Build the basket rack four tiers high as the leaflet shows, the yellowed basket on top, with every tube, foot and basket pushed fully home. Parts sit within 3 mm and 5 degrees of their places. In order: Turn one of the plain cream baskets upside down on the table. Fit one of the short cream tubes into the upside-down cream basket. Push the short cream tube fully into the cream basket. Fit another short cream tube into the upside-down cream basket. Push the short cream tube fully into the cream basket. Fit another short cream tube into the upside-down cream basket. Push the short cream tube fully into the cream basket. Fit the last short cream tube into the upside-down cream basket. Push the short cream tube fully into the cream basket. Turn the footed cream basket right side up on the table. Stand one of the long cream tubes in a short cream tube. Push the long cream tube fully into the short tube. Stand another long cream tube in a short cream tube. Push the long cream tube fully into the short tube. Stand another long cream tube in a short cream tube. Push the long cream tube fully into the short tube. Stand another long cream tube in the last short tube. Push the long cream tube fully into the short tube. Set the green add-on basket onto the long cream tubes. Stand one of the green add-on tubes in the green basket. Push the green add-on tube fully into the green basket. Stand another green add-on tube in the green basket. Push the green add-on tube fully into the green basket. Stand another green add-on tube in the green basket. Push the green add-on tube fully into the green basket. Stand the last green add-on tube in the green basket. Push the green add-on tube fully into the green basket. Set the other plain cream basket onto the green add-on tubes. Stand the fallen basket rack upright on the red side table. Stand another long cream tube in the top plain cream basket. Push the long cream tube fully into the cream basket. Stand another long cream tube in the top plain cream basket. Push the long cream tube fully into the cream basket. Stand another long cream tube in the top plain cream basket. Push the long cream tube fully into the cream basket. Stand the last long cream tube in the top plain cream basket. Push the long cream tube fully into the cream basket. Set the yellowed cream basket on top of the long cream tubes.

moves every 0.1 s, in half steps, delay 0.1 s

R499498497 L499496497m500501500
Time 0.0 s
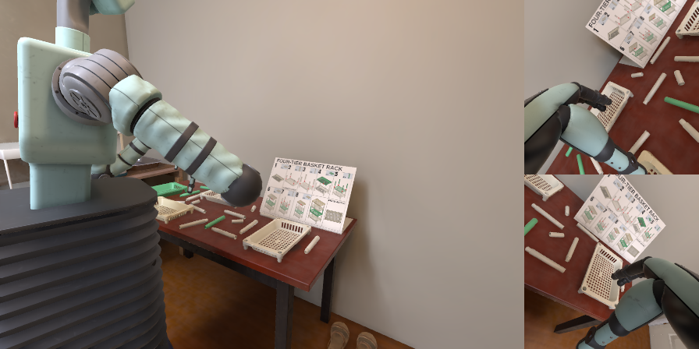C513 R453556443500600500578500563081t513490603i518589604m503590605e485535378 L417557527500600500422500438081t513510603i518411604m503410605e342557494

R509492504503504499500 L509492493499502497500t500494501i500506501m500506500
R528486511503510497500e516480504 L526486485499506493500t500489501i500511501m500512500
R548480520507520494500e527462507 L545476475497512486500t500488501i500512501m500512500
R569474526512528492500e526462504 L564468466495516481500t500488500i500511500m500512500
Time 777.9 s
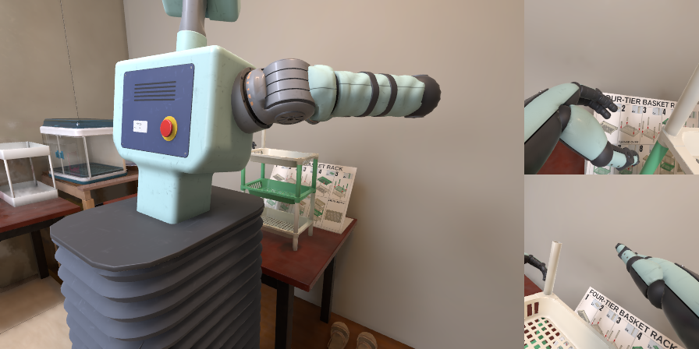C513 R531515498453574548529461587025t547587563i523621581m504629585e582488392 L485539540579553469460506408055t512495604i520428605m505428605e373502508

R564540425501520529500 L453570530523500529500
R560544428500524526500 L450568527523500529500
R559548429500526522500 L446566525523500529500e497504497
R559552429499528519500 L444566525520502530500
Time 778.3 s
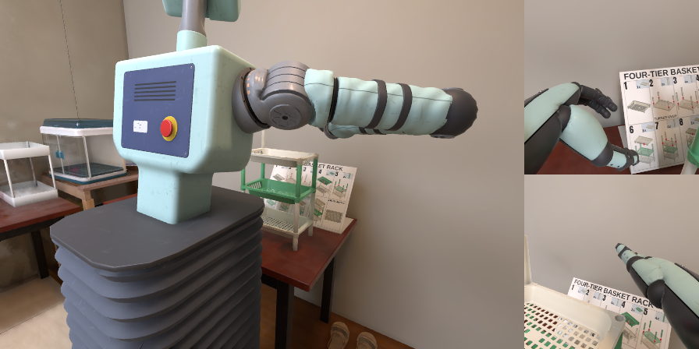C513 R545523482447563557550469581025t547587563i523621581m504629585e582498369 L474555548566573481459514410055t512495604i520427605m505427605e372503507

R556554432498530516500 L443564522519502532500
R553558433497532514500e473536430 L441562521519502532500
R553560435494532510500 L438558520517504531500
R552562437492532510500 L436556519517504531500
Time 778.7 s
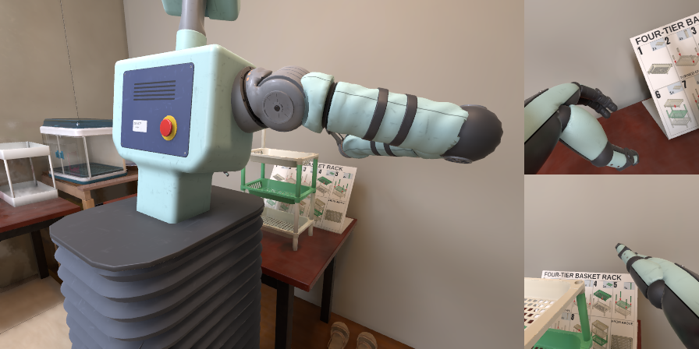C513 R558535468454557568570477568025t547587563i523621581m504629585e577505351 L461571554547588492453517413055t512495604i520427605m505427605e371503506

R549564438490534509500 L435554516517504531500
R549566440487534505500 L432554513515506532500
R548568442486534503500 L430552512514508534500
R544570445484532502500e478526476 L430546512514508534500
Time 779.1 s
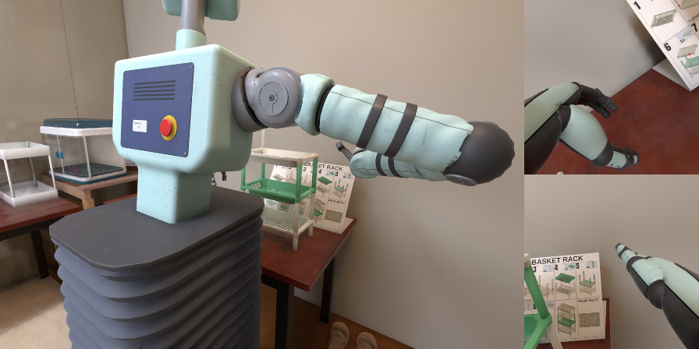C513 R570549455467560573586487550025t547587563i523621581m504629585e571511339 L446584558524597502446515417055t512495604i520427605m505427605e369505505

R543570448483530499500e481524483 L429544510513508531500
R539566453485528500500e483526489 L430544508513508531500
R528548464487520499500 L430542506511508531500
R518530477492514499500 L435542506509508530500
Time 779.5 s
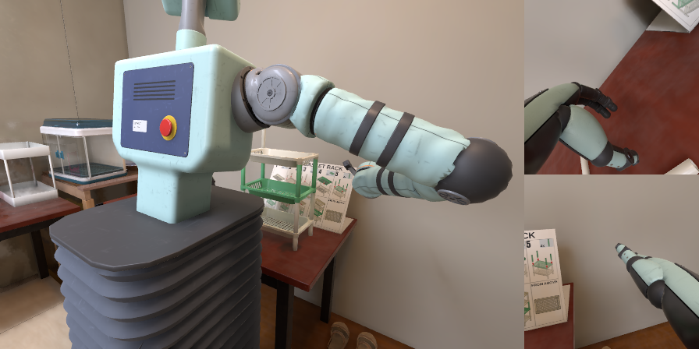C513 R581566443484569571595493529025t547587563i523621581m504629585e566517334 L427596561498599512436508423055t512495604i520427605m505427605e368507504

R509514489496508500500 L448544505507506525500
R502504496 L462546502504504517500
L477534499502502510500
L488522497502502505500
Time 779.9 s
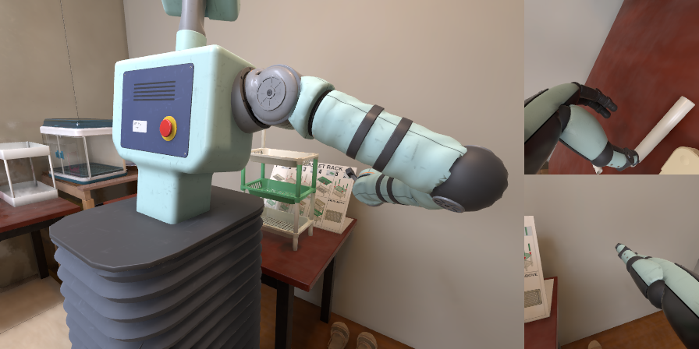C513 R583569441487571569597493525025t547587563i523621581m504629585e565519334 L417605562483597516432501426055t512495604i520427605m505427605e369510504

L494510498
hold
hold
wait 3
R498498499 L499494497
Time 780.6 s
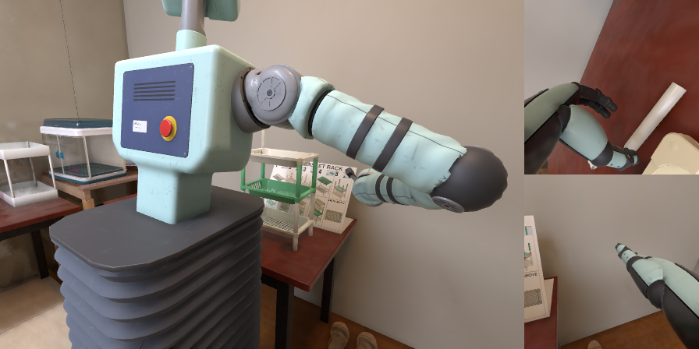C513 R583570441487571569597493525025t547587563i523621581m504629585e565519334 L415609562481597517432500427055t512495604i520427605m505427605e369513503

hold
hold
hold
L499510497t500493500i500505500m500505500
L499522497500498500500
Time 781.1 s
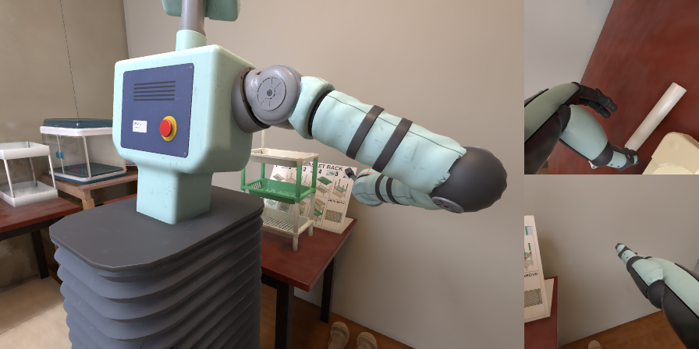C513 R582570441487571569597493525025t547587563i523621581m504629585e565519334 L415608562481597517432500427055t512495604i520427605m505427605e369513503

L498528499i500505500m500505500
L499532497t500495500i500505500m500505500
L499528497t500496500i500505500m500505500
L499520497t500496500i500505500m500505500
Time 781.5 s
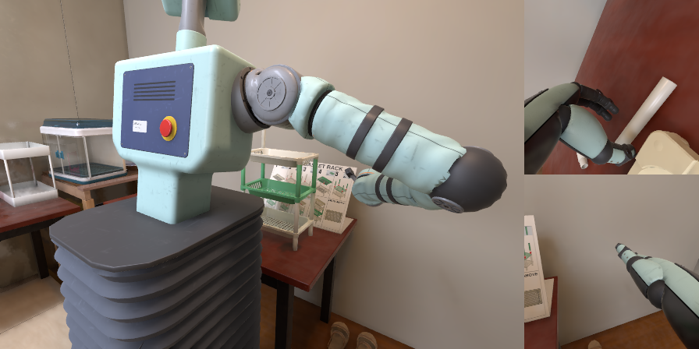C513 R582570441487571569597493525025t547587563i523621581m504629585e565519334 L415615562481597517432500426042t512488604i520433605m505433605e371518502

L499514497t500496500i500505500m500505500
L498508499t500496500i500505500m500505500
L501502498t500496500i500505500m500505500
Lt500496500i500505500m500505500
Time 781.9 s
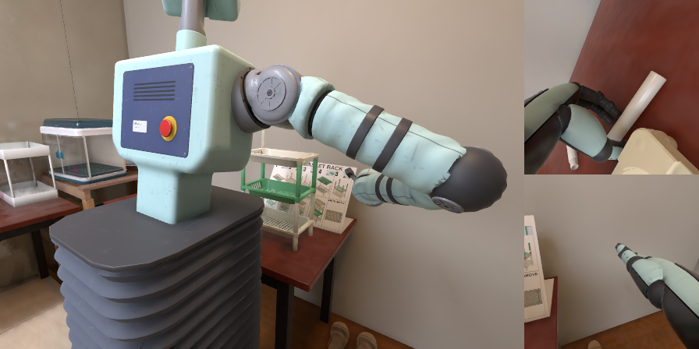C513 R582570441487571569597493525025t547587563i523621581m504629585e565519334 L415619562481597517432500426031t512483604i520440605m505439605e373522501

Lt500496500i500505500m500505500
L498498499t500496500i500505500m500505500
Lt500496500i500505500m500505500
Lt500496500i500506500m500505500
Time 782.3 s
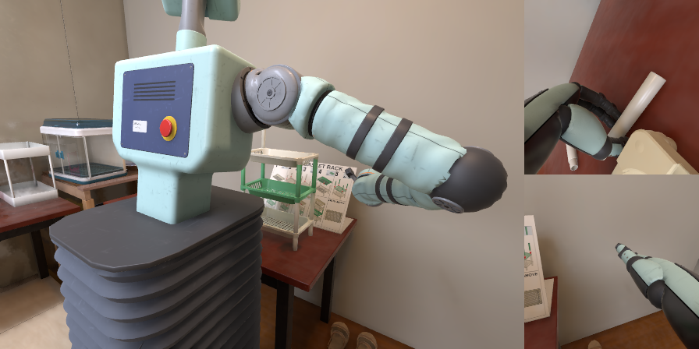C513 R582570441487571569597493525025t547587563i523621581m504629585e565519334 L415619562481597517432500426021t513479604i520445605m505445605e373522501

Lt500496500i500506500m500505500
Lt500498500i500506500
L499492497i500502499m500501499
L499484497t501492498i499503498m500503498e500484506
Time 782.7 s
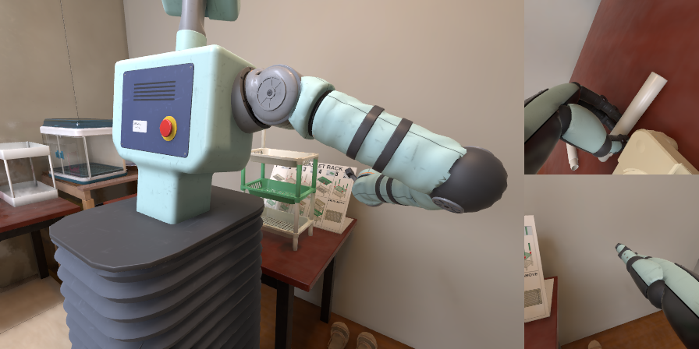C513 R583570441487571569597493525025t547587563i523621581m504629585e565519334 L415619562481597517432500426015t513477605i521450606m505450606e373522501

L500470500t501486496i498505498m500505497e494472508
L501458498t501486496m500506498e488466508
L499454497t501489497m499505498e486464507
L498460499t501490497e491468507
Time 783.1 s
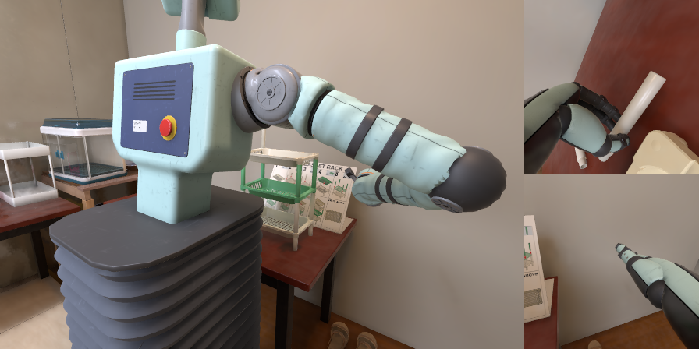C513 R582570441487571569597493525025t547587563i523621581m504629585e565519334 L415613562481597517433500426013t513475604i520450606m506450605e371517502

L498476499e496482505
Le501494503
hold
hold
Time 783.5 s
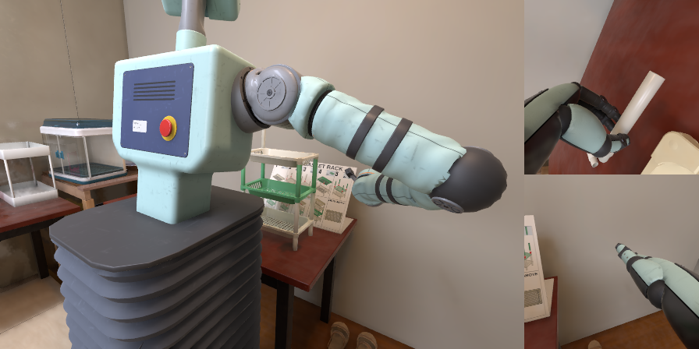C513 R582570441487571569597493525025t547587563i523621581m504629585e565519334 L415608562481597517433500426013t513475604i519450606m505450605e369512503

hold
hold
R504478502498496495500 L512478498499498497500
R510454506498492490500 L524456499499496493500
R514430512495486485500 L537434500498494490500
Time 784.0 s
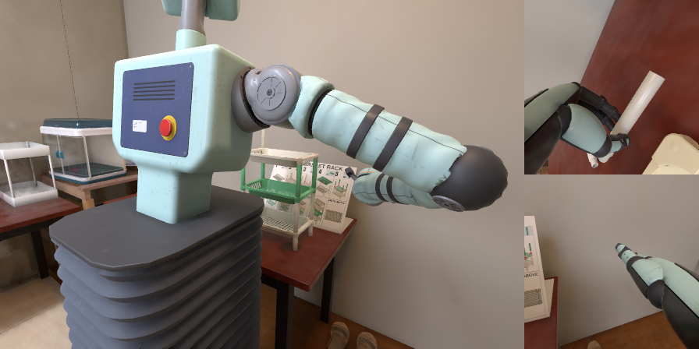C513 R583568441488572568596492526025t547587563i523621581m504629585e566517334 L416606562482597517433500426013t513475604i519450606m505450605e369511504

R517412518493482480500e536414517 L548418500495494485500
R514406523492480477500 L555412499495494485500t500489497
R507406531492480477500 L555414499493494484500t500488497i500507498
R498406536492478477500 L557414498494494482500t500486496i499507497m500506497
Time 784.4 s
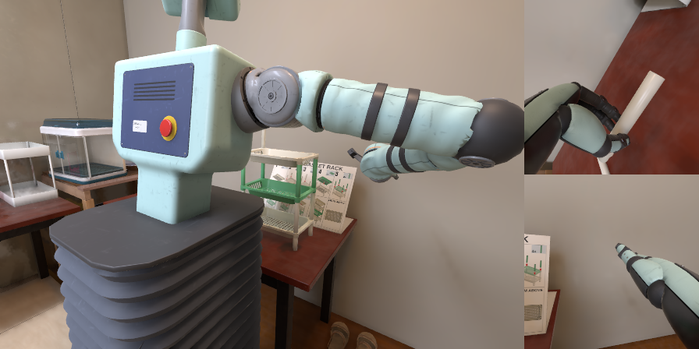C513 R586551445490577563590480538025t547587563i523621581m504629585e572501337 L426590562490599514437505423013t513475604i519450606m505450605e368501505

R492410540492478477500 L560416497494494482500i499507497
R483416547493478475500 L561418495492494484500
R476422553493478475500 L561420495492494484500e515466511
R470428557493478475500 L563420494492494484500
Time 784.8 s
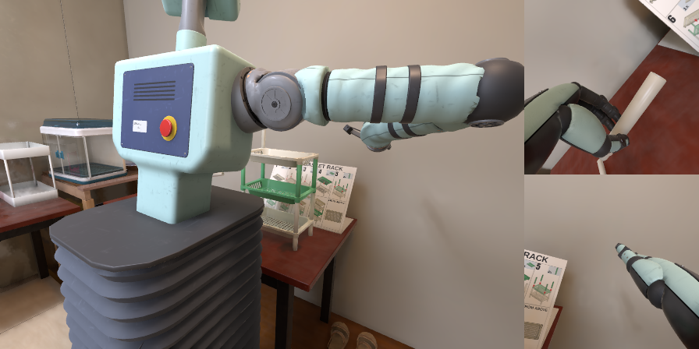C513 R584530456496583556576466556025t547587563i523621581m504629585e577489347 L442570561504600508442509419012t512475604i520451605m505450605e370491508

R463434563493478475500 L566420493491494481500t501488496i499505498m500505498
R456442564492478477500 L564422492491494481500t501489497i499504499
R451448566492480477500 L565424490490494483500t502488496i499505498
R446454568494480478500 L566424488490494483500t502486496i499506498m500506498
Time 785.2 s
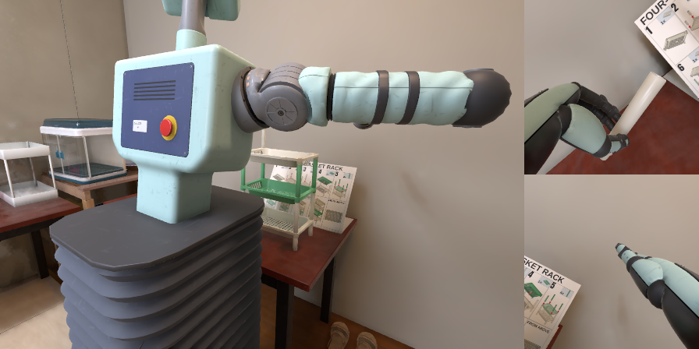C513 R577518468501586551560458568025t547587563i523621581m504629585e581491357 L455555560516599502447510416012t512475604i520450605m505450605e373487509

R442460571493480480500e511514593 L566424486488496482500i499507498
R441468571495482481500e504508599 L567426484488496482500m499507497
R437472569495484481500 L568428483489496480500
R438476565496484483500 L569430481488496482500
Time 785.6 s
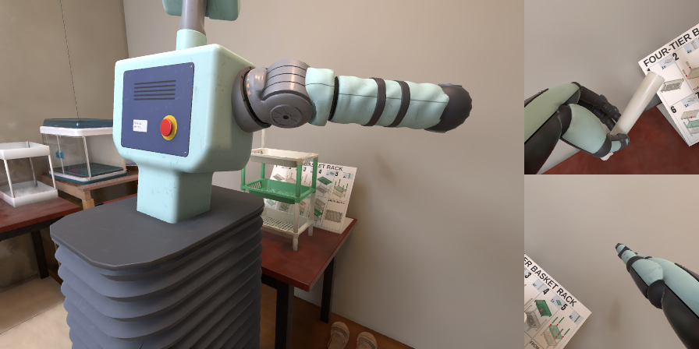C513 R565510484508588547542454578025t547587563i523621581m504629585e583494378 L471539557528596495451510413012t512475604i520450605m506450605e379484512

R442480561497486486500 L569428479486496481500
R456488544498490488500 L571432475486496481500e544484514
R472494525499494493500 L572434473486498481500e544488514
R487494510 L573436470484498481500e549494514
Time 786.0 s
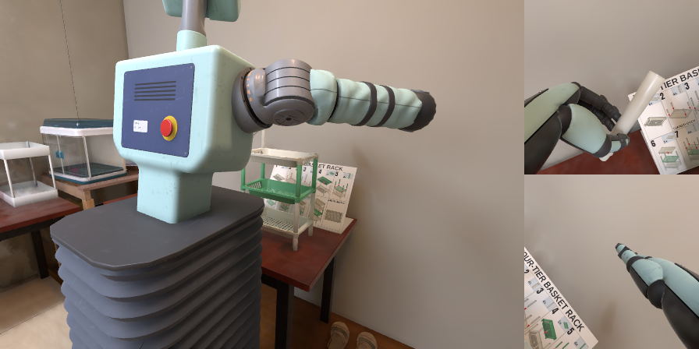C513 R553506498514588545529453583025t547587563i523621581m504629585e580495397 L487524553542590486456507411012t512475604i520450605m505450605e387482515

L575442466484498481500
L575442464482498480500
R500500496 L575450460480500481500
L575454455480500481500
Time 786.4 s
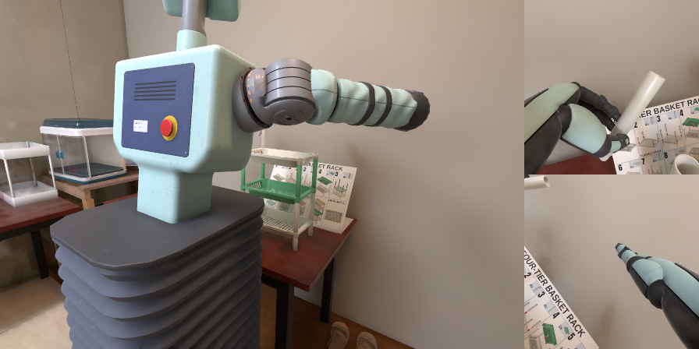C513 R551506500515588545527453584025t547587563i523621581m504629585e580495399 L504511546555580476457501409012t512475604i520450605m505450605e397480518

L576458451480500481500
L574466446477502482500
L574474442477504482500
L572484437475504481500
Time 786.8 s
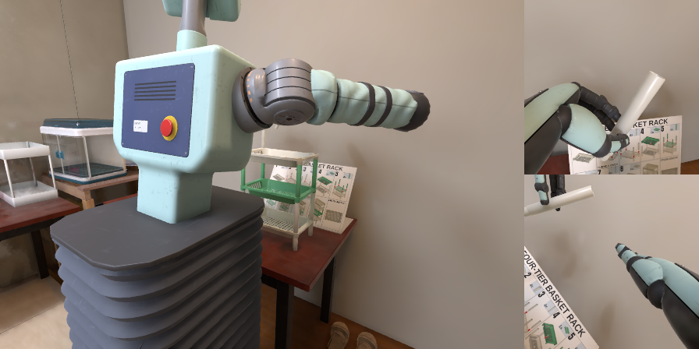C513 R551506499515588545527453584025t547587563i523621581m504629585e580495399 L521502535564567463456492410012t512475604i520450605m505450605e409481519

L569492433475506483500
L566502430474508485500
L561514426474508485500e551528493
L553526424475508487500
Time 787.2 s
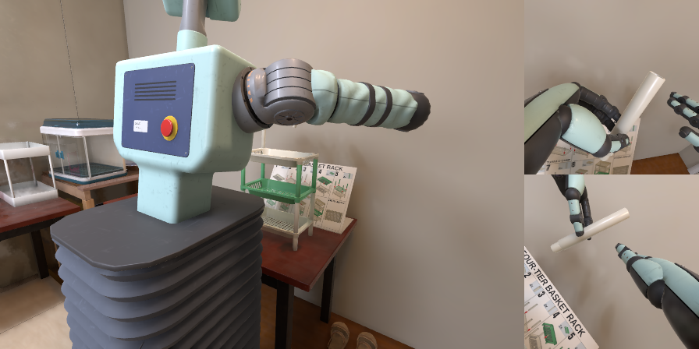C513 R552506499514588545527453584025t547587563i523621581m504629585e580495399 L538500520569550448451480415012t512475604i520450605m505450605e422485518

L548536427476508490500
L539546432478508491500t501488497i499506498m500505498
Ri500499501 L531554441482508492500t501490497i499505498
L520556456487506495500
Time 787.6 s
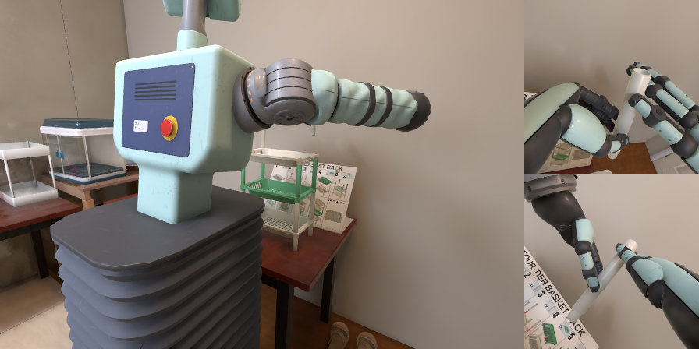C513 R552506499514588545527453584025t547587563i523621581m504629585e580495399 L549508504569533436444470423012t512475604i520450605m505451605e431494516

R496496498i500501498 L510552470491504496500t502489497
Ri500501498 L503536482i499506498
L499520491
L498508495
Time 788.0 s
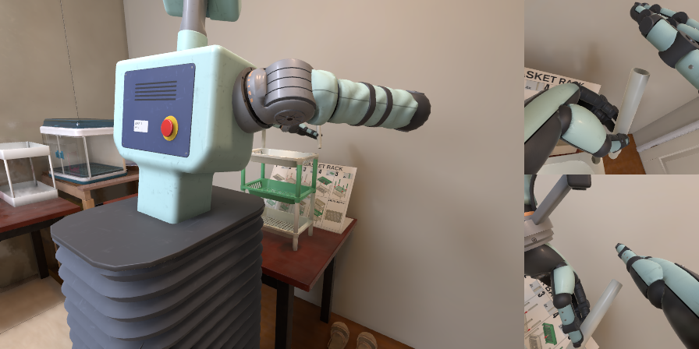C513 R552506499514588545527453584024t547587563i522619583m504629585e580495399 L553519497568526431440466428012t512475604i520450605m505451605e435503514

Lt501488496
hold
Li499507498
hold
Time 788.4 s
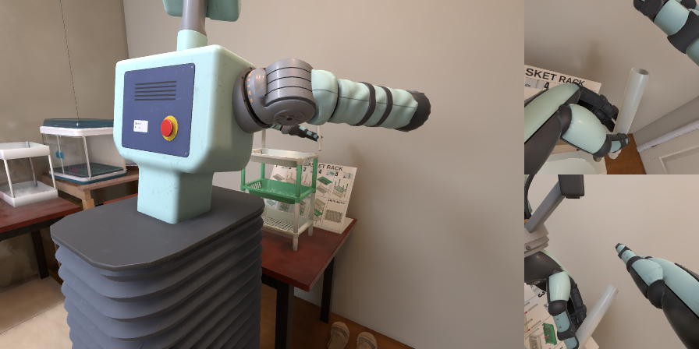C513 R552506499514588545527453584024t547587563i522618584m504629585e580495399 L553521497568526431440466428012t512475604i520450605m505451605e435504514

Lt502487497m500505498
Lt502487496
R496496498
Li498508497
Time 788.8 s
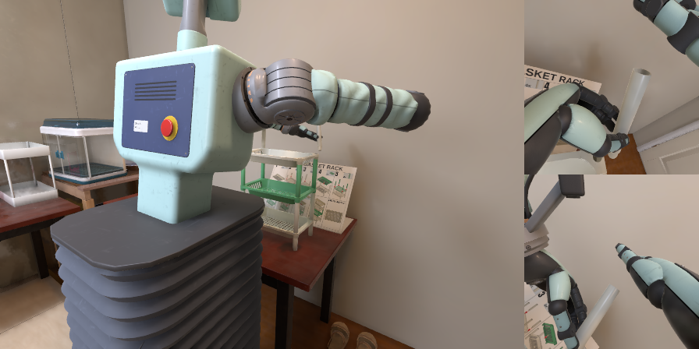C513 R552506499514588545527453584024t547587563i522618584m504629585e580495399 L553521497568526431440466428011t512475604i521450605m505451605e435504514

L495498496
hold
hold
L498496499502502505500
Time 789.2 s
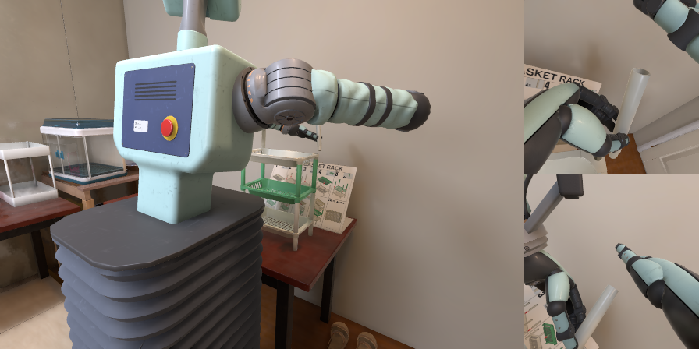C513 R551506499514588545527453584024t547587563i522618584m504629585e580495399 L552521497568526431440466428011t512475604i520450605m505451605e434504514

L498496499505506513500
L499498497510508517500
L499498497513508521500
L499498497515508521500
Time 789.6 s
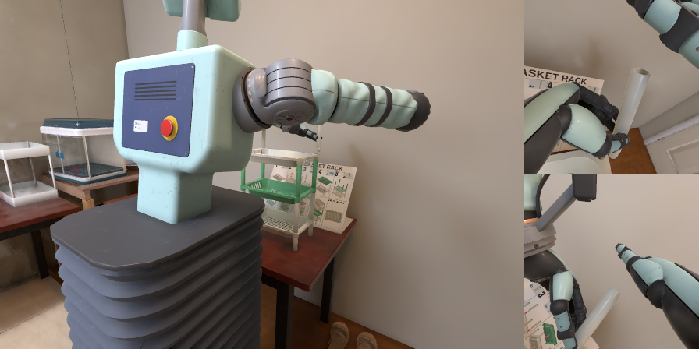C513 R551506499514588545527453584024t547587563i522618584m504629585e580495399 L552521497563534430440464428011t512475604i520450605m505451605e436500514

L498498499513508521500
L498498499508506516500
L499500497506504511500
L499502497
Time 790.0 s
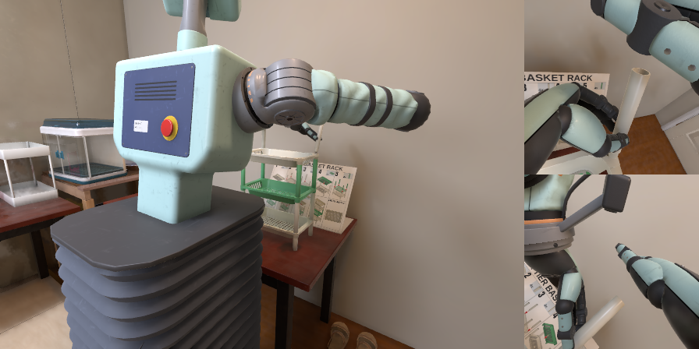C513 R551506499514588545527453584024t547587563i522618584m504629585e580495399 L552522497552550431442461429011t512475604i520450605m505451605e441493513

L498504499
L497504501
L498502504
R498502499 L500498504
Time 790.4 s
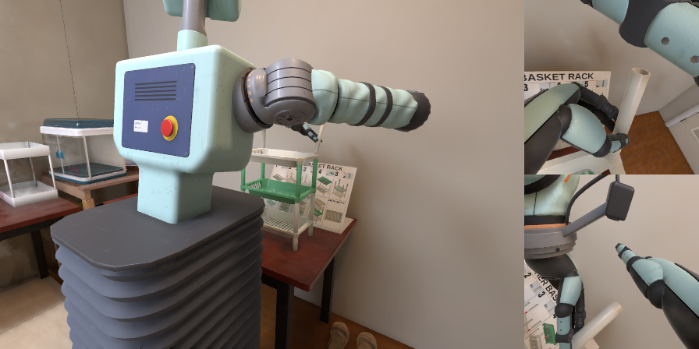C513 R551506499514588545527453584024t547587563i522618584m504629585e580495399 L552524497551551431442461428011t512475604i520450605m505451605e441494513

R498510499 L501498503503500499500
R496516498 L497496497513500490500
R496518498501498498500 L491494490522500483500
R496518498 L488494486525500480500
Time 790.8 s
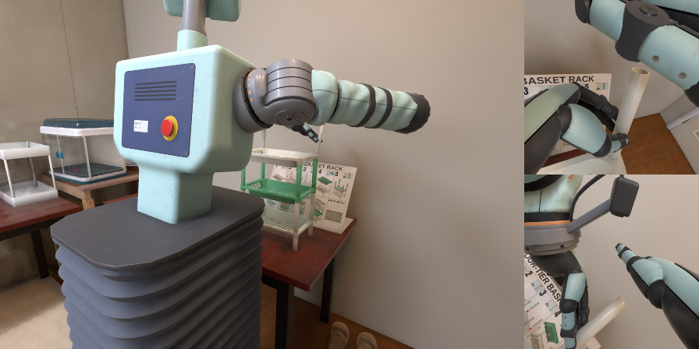C513 R551509499514588545527453584024t547587563i522618584m504629585e579496399 L553524498552553433441466427011t512475604i520450605m505451605e441494513

R496518498 L487494484524500478500
R496518498 L486498486522500479500
R498518499 L490500487520500482500e487526501
R498512499 L493500491514500488500
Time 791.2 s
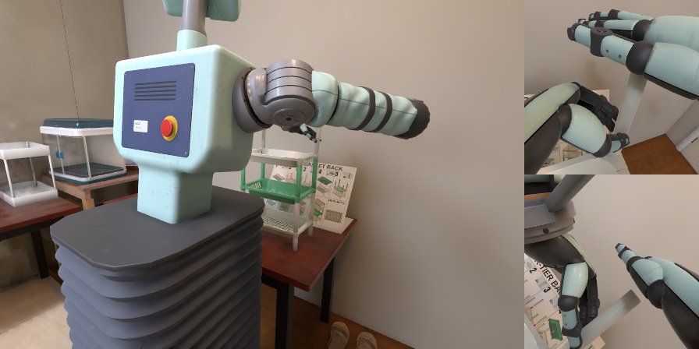C513 R551513499515588545526452584024t547587563i522618584m504629585e579500398 L551524495561555443438489423011t512475604i520450605m505451605e436498514

R499508497 L494500493507500494500
hold
hold
hold
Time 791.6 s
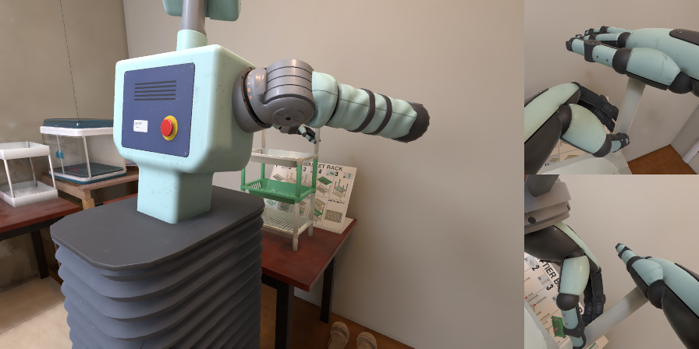C513 R551516499515588545526452584024t547587563i522618584m504629585e579501398 L550524494564556447437498422011t513475604i520450605m505451605e435501514

hold
R496504498 L497498497501500498500
R496510498 L495498496504500495500
R498510499 L495498496504500495500
R498508499 L496498498502500496500
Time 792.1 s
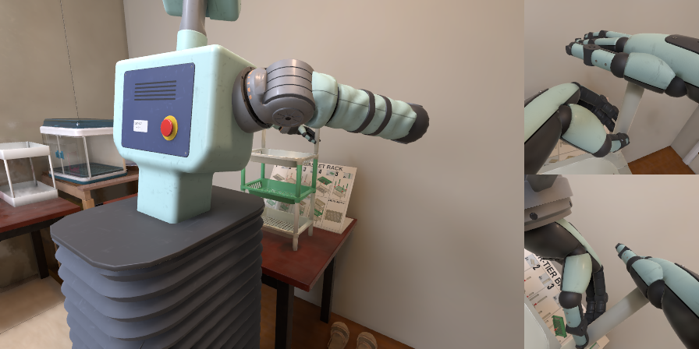C513 R551518499515588545526452584024t547587563i522618584m504629585e579503398 L550524494565555448437501422011t513475604i520450605m505451605e434502514

R500510500 L498500499
R500510500 L500502500
R500514500 L500506500
R501520503502500501500 L500508500
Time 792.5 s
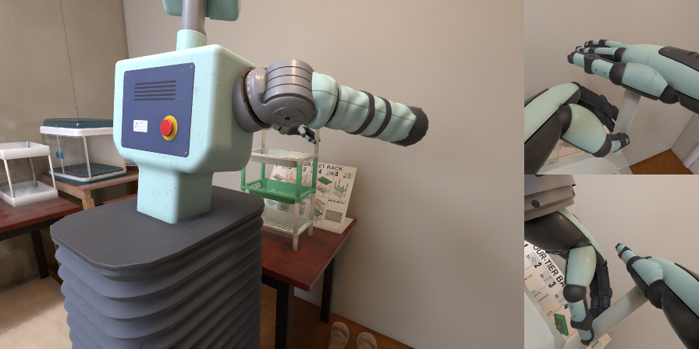C513 R551519499515588545526452584024t547587563i522618584m504629585e579504397 L550524494566555448437502422011t513475604i520450605m505451605e434503514

R501522503 L502510501502500501500
R504524502 L504510502
R503526503 L503510503500500500500
R503522503503500499500
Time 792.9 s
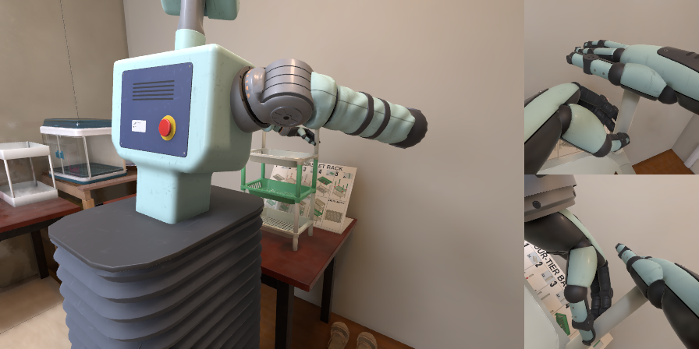C513 R551521499515588546526452584024t547587563i522618584m504629585e578505397 L550526494566555449437503422011t513474604i520450605m505451605e434504514

R502522501
R501524503 L504502502
R498524506
R494524504 L503502503
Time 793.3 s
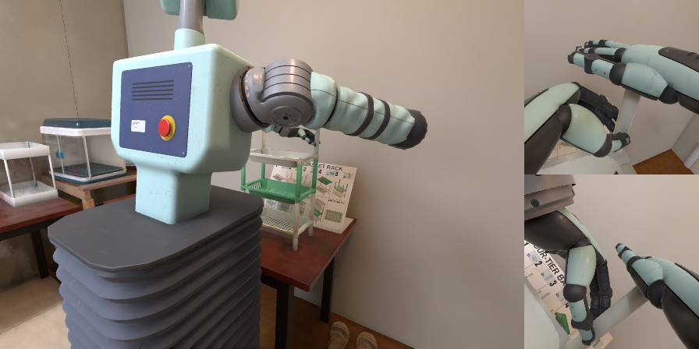C513 R552522499515587546526451583024t547587563i522618584m504629585e578506397 L550526494566555449437503422011t514475604i520450605m505451605e434505513

R498524499
R505522493
R512522498
R513524505
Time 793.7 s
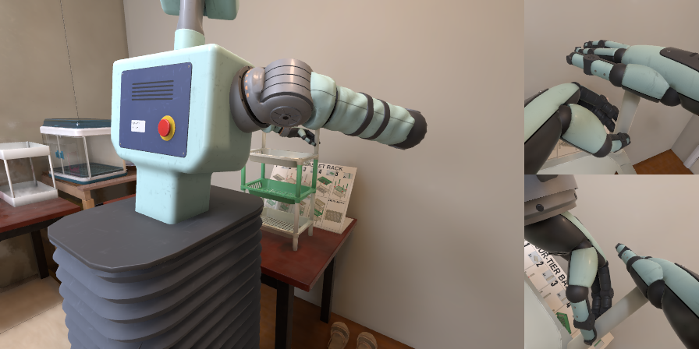C513 R551522499515588546526452584024t547587563i522618584m504629585e578506397 L550526494566554448437503422011t514475604i520450605m505452605e434505513

R507524509 L501502503t500485496m500503499
R498522510
R498522506
R500522500
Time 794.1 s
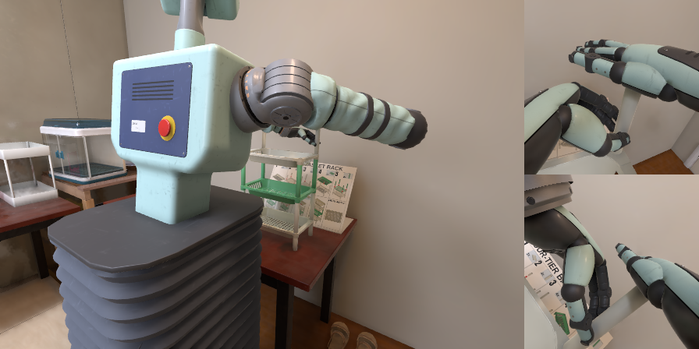C513 R552522500515588546526452584024t547587563i522618584m504629585e578506397 L550526494566555449437503422011t514474604i520450605m506451605e434505513

R500522500
hold
hold
L502500501t499486495m499504498
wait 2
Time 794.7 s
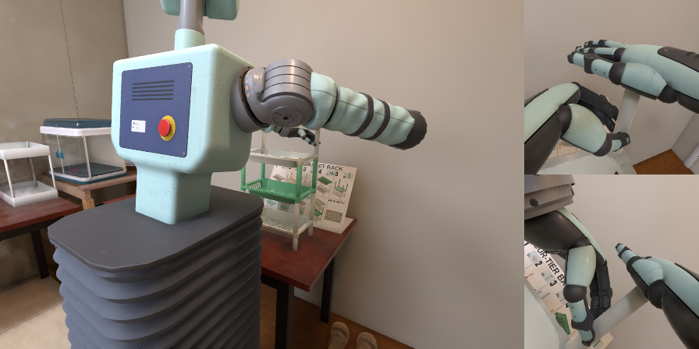C513 R552522500515587546526452583024t547587563i522618584m504629585e578506397 L550526494566555449437503422011t513474604i520450605m505451605e434505513

hold
R501504498504498502500 Lt499489497i499507498
R504486491504498506500 Lt500495499i500503499m500501500
R510464480506498511500 Lt500501500i500499500m500499500
R517446470508496516500
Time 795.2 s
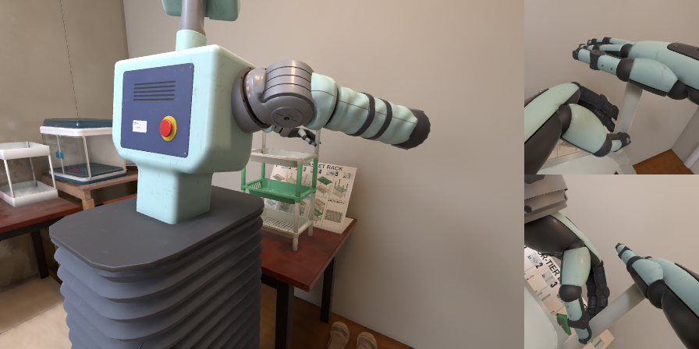C513 R553520499511588547527452583024t547587563i522618584m504629585e579505396 L551527495566555448437502422012t514475604i521449606m505451605e434505513

R522456457510498524500 Lt499502500i499498500m500498500
R531474452509500530500 L494496498t499502500i500498500m500497500
R540494451510504532500 L483494510t499504500i500495500m500494500
R548510451510508532500 L471488523t499511500i500489500m500488500
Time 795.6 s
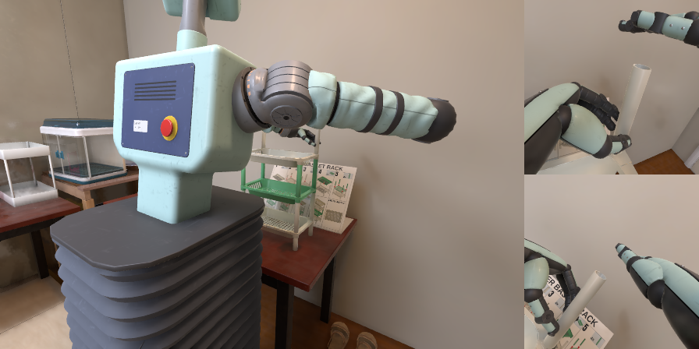C513 R559512490494585553536452580024t547587563i522618584m504629585e582500383 L550526495566555449437503422018t513478604i520447606m505448605e434505514

R552524452509514532500 L469466524t500514500i500485500m500484501
R553536450507518529500 L470442520t500515500i500484500m500483501
R552548448505522526500 L480424511t500509500m500489500
R548560446503524525500 L493410501t500504500
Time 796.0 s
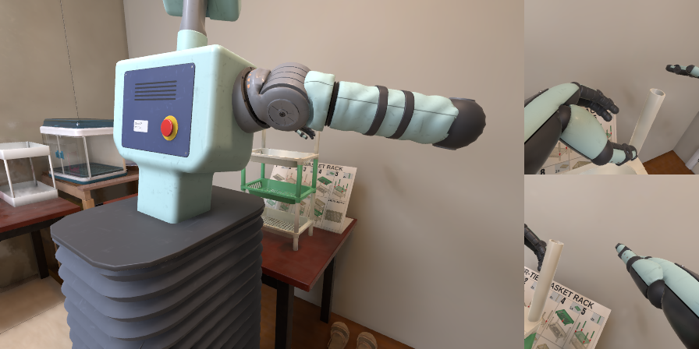C513 R572520478481577560558459571024t547587563i522618584m504629585e581502361 L544515500566555449437503422052t513494604i520428606m505429606e427496517

R544568445502526522500e483524447 L499408497e503428503
R539574443499526519500e481528451 L498414499
R530576443497524518500 L496436498
R524578443496524516500 L496460498
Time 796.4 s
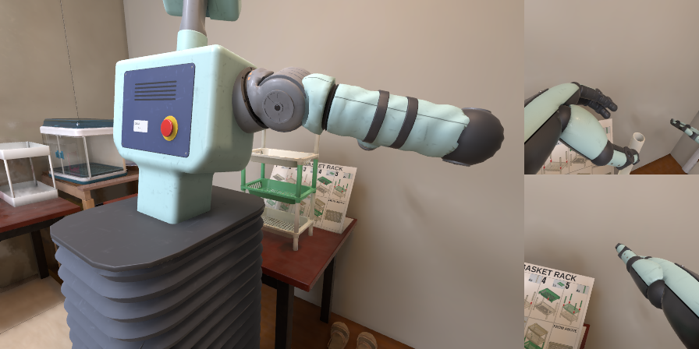C513 R580534467480574564574469559024t547587563i522618584m504629585e578506352 L544499500566555449437503422055t513495604i520427606m505427605e427484517

R516578441493524512500 L497478501
R510580439493524512500
R504580439493524512500
R497578438492524510500
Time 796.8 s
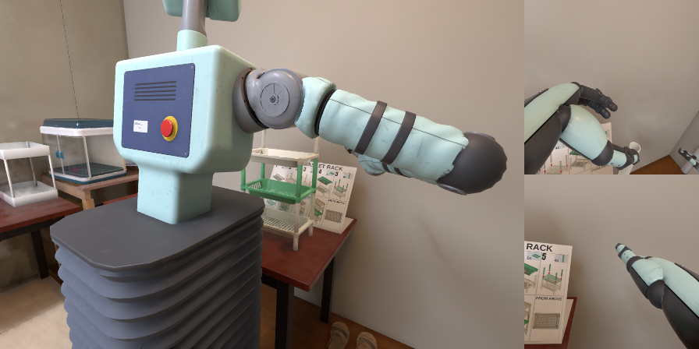C513 R584552453483575564587480546024t547587563i522618584m504629585e571515342 L544495500566555449437503422055t513495604i520427606m505427605e427481517

R492576440491522507500e461540469
R487570447491518507500
R488552460493514506500
R491532475496508505500
